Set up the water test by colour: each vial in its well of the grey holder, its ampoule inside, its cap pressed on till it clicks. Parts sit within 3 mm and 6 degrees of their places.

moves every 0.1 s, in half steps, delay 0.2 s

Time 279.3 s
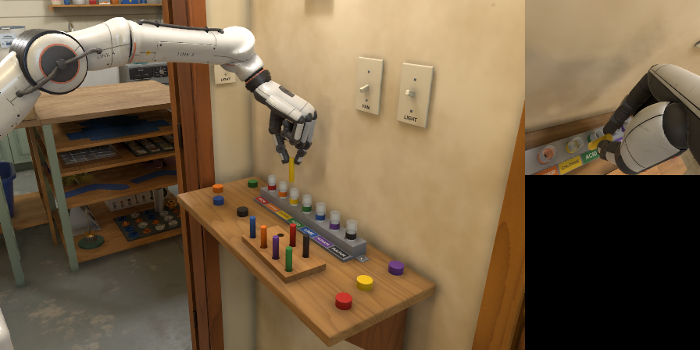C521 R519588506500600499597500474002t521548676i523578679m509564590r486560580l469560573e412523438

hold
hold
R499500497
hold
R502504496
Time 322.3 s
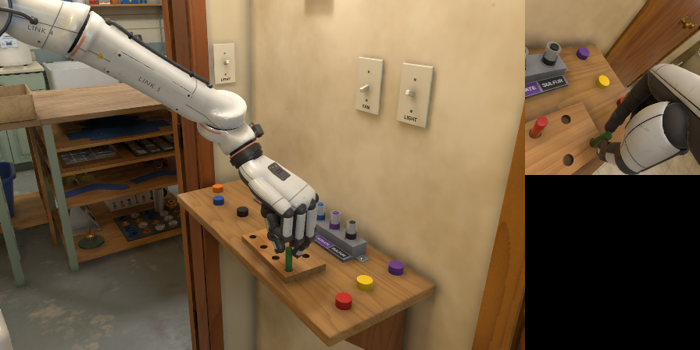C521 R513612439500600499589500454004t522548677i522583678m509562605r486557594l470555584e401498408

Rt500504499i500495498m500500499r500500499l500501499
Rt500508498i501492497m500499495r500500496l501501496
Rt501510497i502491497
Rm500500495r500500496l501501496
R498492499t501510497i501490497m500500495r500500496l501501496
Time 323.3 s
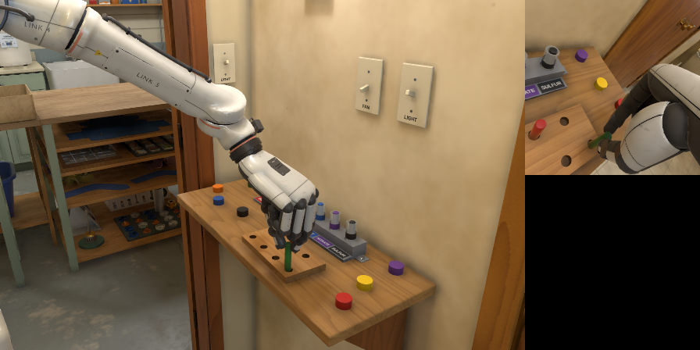C521 R513608439500600499589499454000t521550676i523580678m509562597r486557586l470557577e400497408

R517450577
R518458584m500501497r499501497l500501498
R519464589m500501497r499502498l500501499
R521470592
R522476595
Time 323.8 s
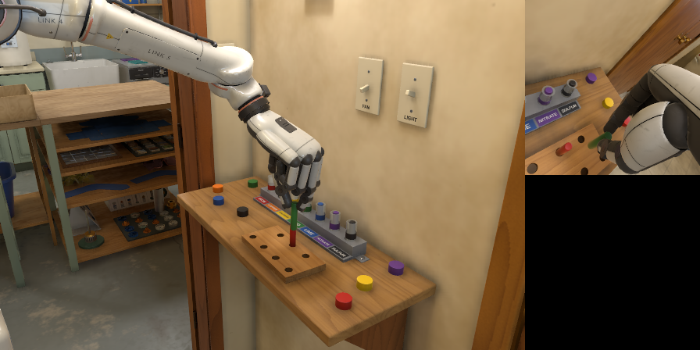C521 R517594454500600499589499454000t521550676i523580678m509562592r486558581l469558573e402500414

R521480592
R519484587
R519488582
R518496575
R516508564
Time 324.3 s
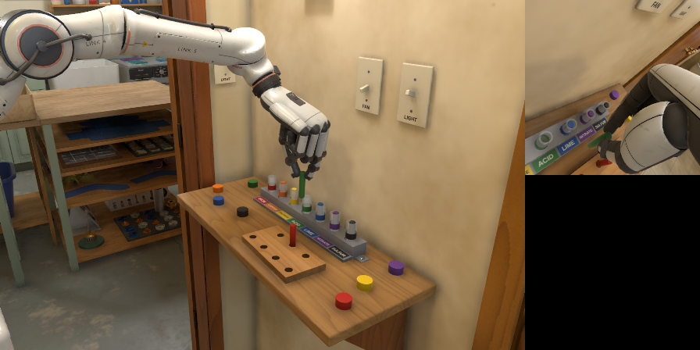C521 R523587482500600499589500454000t521550676i523580678m509563589r486560580l469559572e411515428

R514518549
R508518527
R502516510
hold
hold
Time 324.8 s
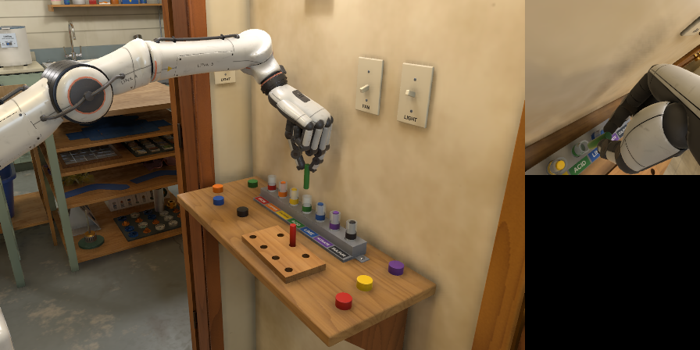C521 R527590497500600499589500454000t521550676i523580678m509563589r486560580l469559572e419535440

hold
R502506496
R502514496
R500520496
R500520496
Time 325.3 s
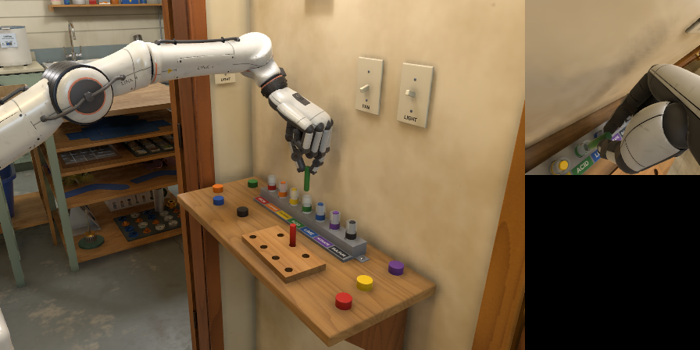C521 R527591498500600499589500454000t521550676i523580678m509563589r486560580l469559572e419535440

R499522497
R499526497
R499532497
R499532497
R498530499
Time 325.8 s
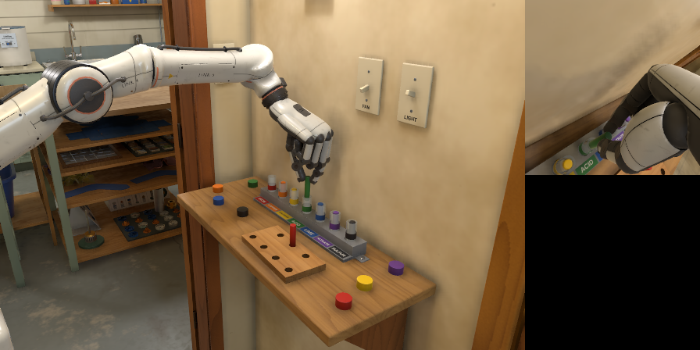C521 R528598497500600499589500454000t521550676i523580678m509563589r486560580l469559572e419534439

R498524499t502510498m500501500r500501499
R499516497
R499508497
hold
hold
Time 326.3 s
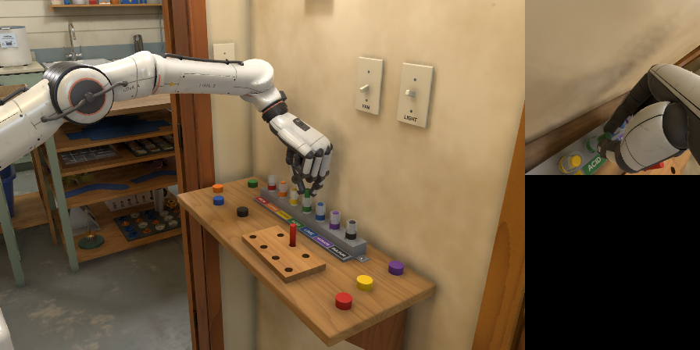C521 R528606497500600499589500454001t521550676i523580678m509564589r486560579l469559572e419535439

hold
R499500497t501505499i501495499
Rt500499500i500499500
Ri500501500
Rt500498500i500501500
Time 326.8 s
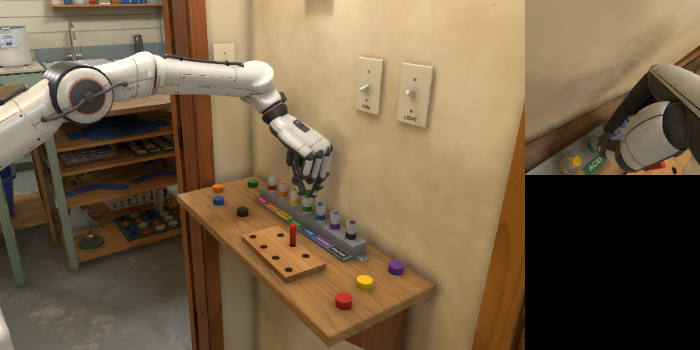C521 R528607497500600499589500454001t522550677i523581679m509564589r486561579l469559572e419535439

R499496497t500498500i499502500
R499492497t500498500i499503500
R499482497t500493499i498510499m500498504r500500504l501498503
R496472494t500488499i499514499m500499505r500498505l501497505
R490460472t500491500m500498510r500497510l501497508
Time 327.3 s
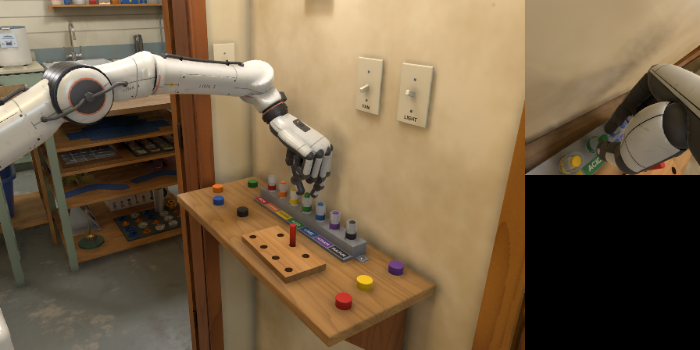C521 R528606497500600499589500454006t521546677i522582679m509564589r486561579l469559572e419535439

R484454447m500500507l500499505
R474460424m500500504r500500505l500500504
R469478410m499500503r500500503l501500502
R469498406m499500503r500500503l501500502
R469510404r500500503l501500502
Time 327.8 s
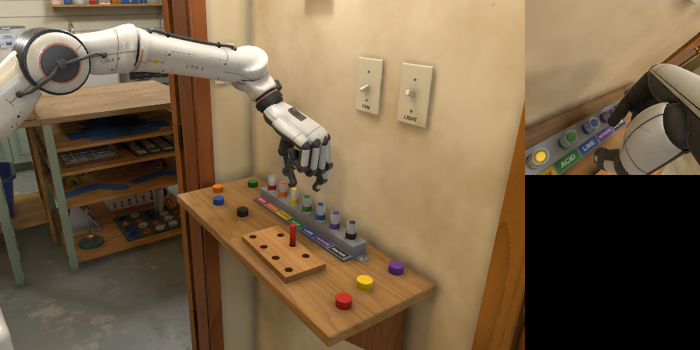C521 R525597487501600500589499454022t521536677i522597678m509562599r486558590l469556581e414520432

R472522418m500500503r500499502l500500502
R479530437m500500503
R487530464m500500503l500499501
R494522484
R495510496
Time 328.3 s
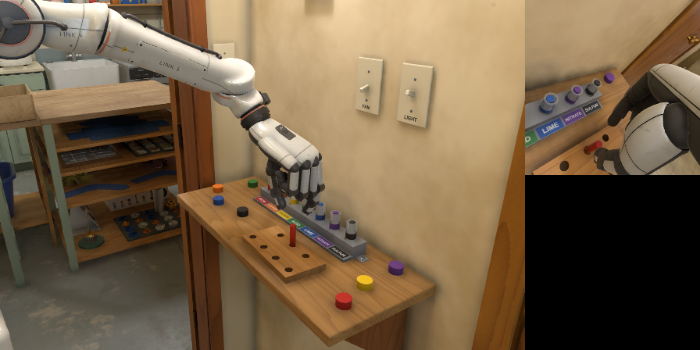C521 R517602464500600500589500454022t521536677i522597678m509561604r486557593l469556584e405505419

Rm500501501
R498498499
hold
R499500497
R499508497
R498520499
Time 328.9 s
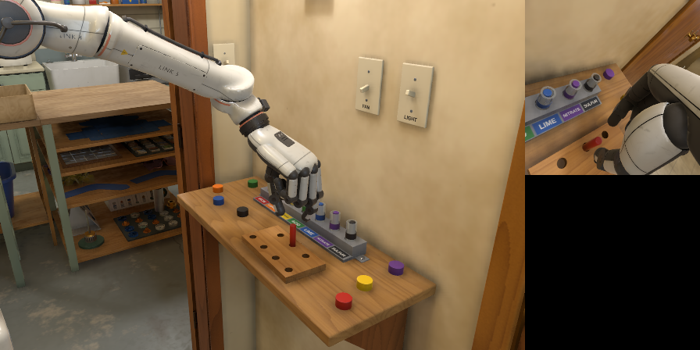C521 R517604463500600499589500454022t521536677i522597678m509562605r486557593l469555584e405504418

R500530500
R500532500
R498524499
R498514499
R498504499
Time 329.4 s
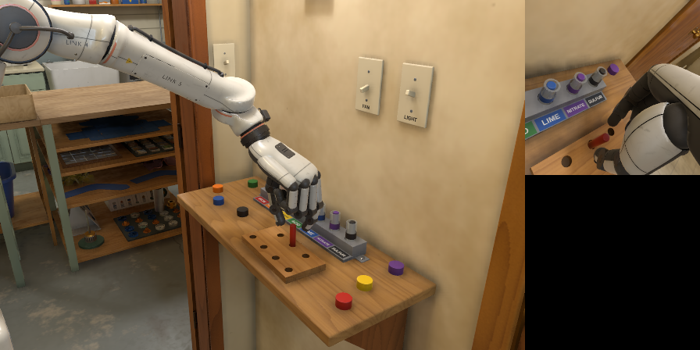C521 R517611463500600499589500454022t521536677i522597678m509562605r486557593l469555584e407506420

R499500497
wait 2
Rt500503500
Rt500506500i500496500
hold
Rt500505500i500496500
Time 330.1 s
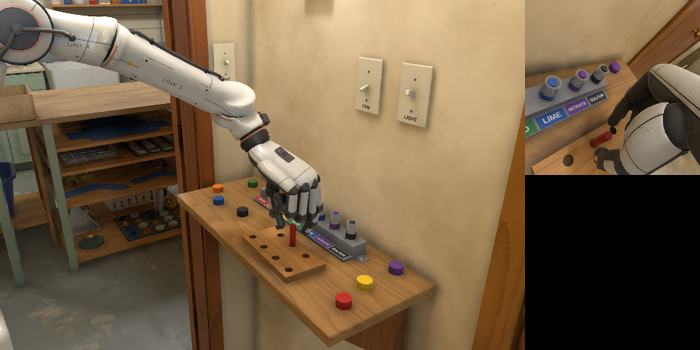C521 R517612463500600499589500454022t521537677i522597678m509562605r486557593l469555584e407507420

Rt500504500i500496500
Rt500504500i500496500
Rt500504500i500496500
Rt500504500i500496500
Rt500504500i500495500
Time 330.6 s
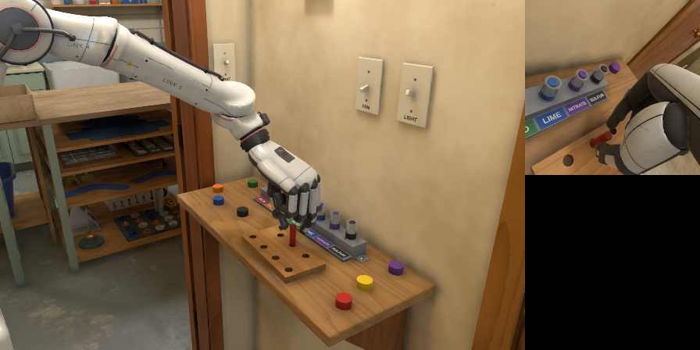C521 R517612463500600499589500454012t521544677i522592678m509562605r486557593l469555584e407507420

Rt500505500i500495500
Rt500505500i500495500
Rt499505500i500495500
Rt500502500i500498500
Rt500503499i500496499m500500499
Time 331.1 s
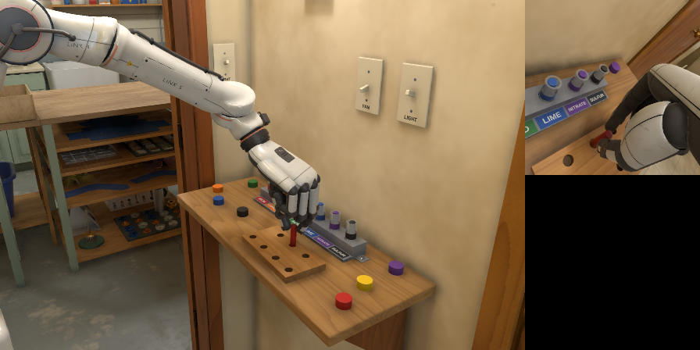C521 R517612463500600499589500454001t522551677i522585678m509562605r486557593l469555584e407507420

Rt501507497i501493497m500500496r500501497l501501497
Rt501510496i502490496m500499495r500500496l501501496
R498496499m500500495r500500496
R498486499t501510497i501491498m500500495r500500496l501501496
R499470502m500500496r500500496
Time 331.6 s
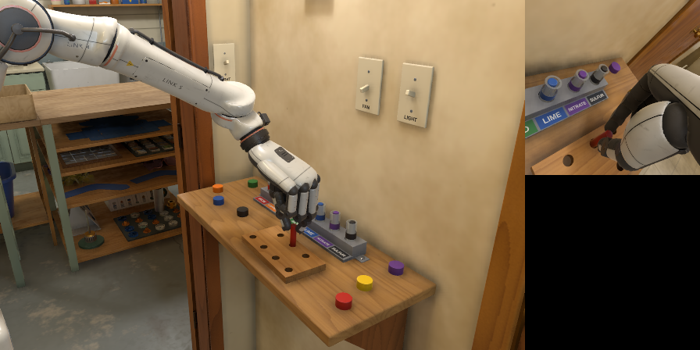C521 R517612463500600499589500454000t521552676i522583678m509562602r486557591l470556582e407507420

R496452515500496500500m500500496r500501496l501501497
R492438534500494500500m500500496r500501496l500501497
R489438561500490500500
R487448581499488502500m500500496r499501496l500501497
R483462595499486502500
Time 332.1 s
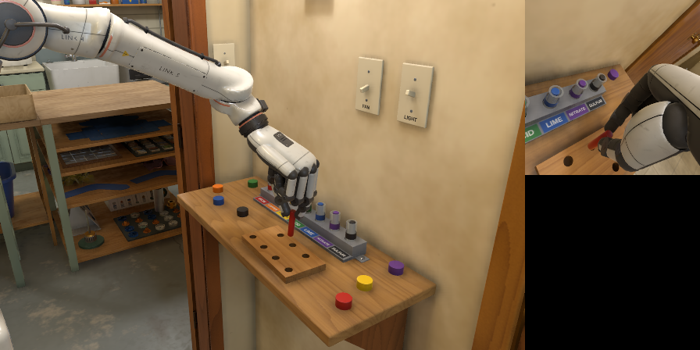C521 R516603467500600499590499456000t521552676i522582678m509563596r487558585l470557577e405505420

R483470600500484500500m500500496r499501497l500501497
R483474600502484501500
R483474600502484501500m500501497r500502498l500501499
R483474601503484499500
R483476601503484499500
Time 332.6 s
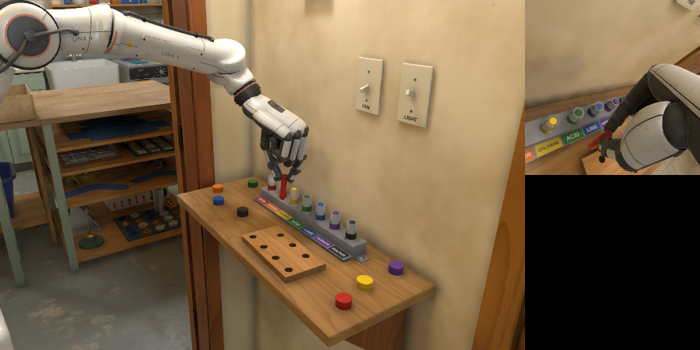C521 R512593493500600498595500468000t521552676i522582678m509563590r486558580l469559573e405511429

R483478600502484501500
R484484598502486501500
R484498587503488499500
R488512569503492499500
R495518541503494499500
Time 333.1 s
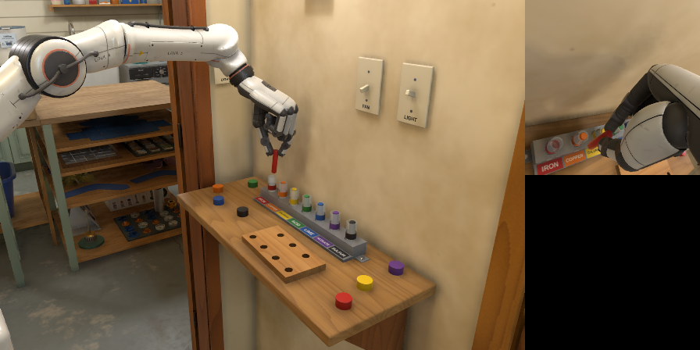C521 R508587518499600498598500482000t521552676i522582678m509564589r486560580l469560572e407526444

R499520517
R502510501
hold
hold
hold
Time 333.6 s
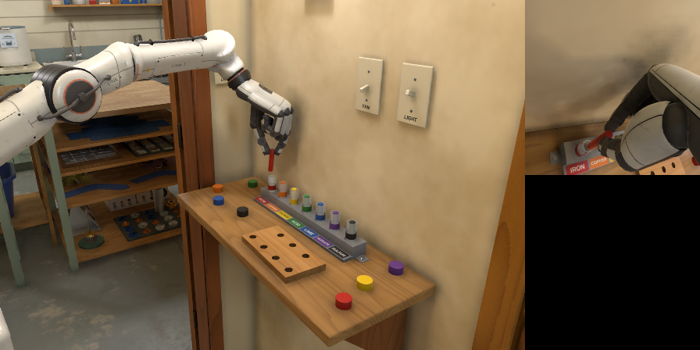C521 R506591532500600499599500487000t521552676i522582678m509564589r486560580l469560572e409537450

R499498497
hold
R499500497501500498500
R497504497500500496500
R495506496501500494500
R495508496501500492500
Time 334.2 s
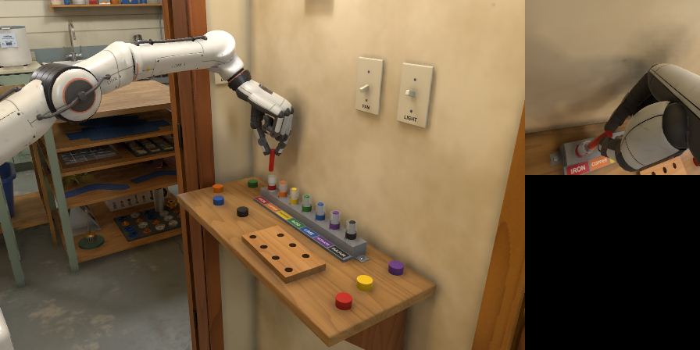C521 R506591532500600499599500487000t521552676i522582678m509564589r486560580l469560572e409536450

R496508494501500492500
R495510496501500494500
R497508497502500496500
R499508497501500498500
R499508497
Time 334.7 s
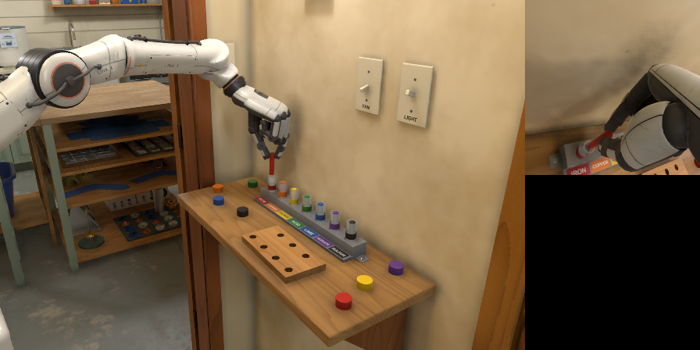C521 R506594532506600500599494487000t521552676i522582678m509564589r486560580l469560572e405529448

R499510497
R499508497
R499508497t502510498r499501499
R499508497
R499508497
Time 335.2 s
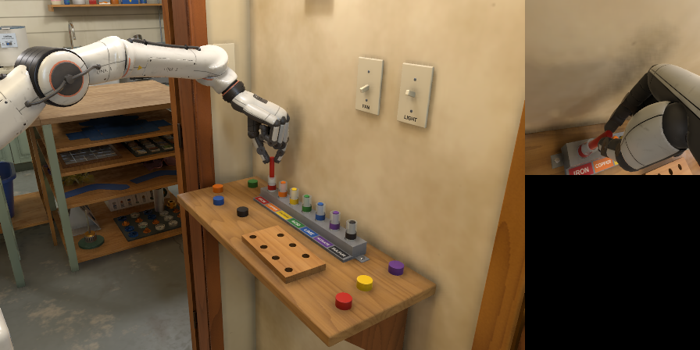C521 R506597532508600500599492487000t521552676i522582678m509564589r486560580l469560572e405529448

R499508497
R499508497
R500508496
R500508496
R501508498
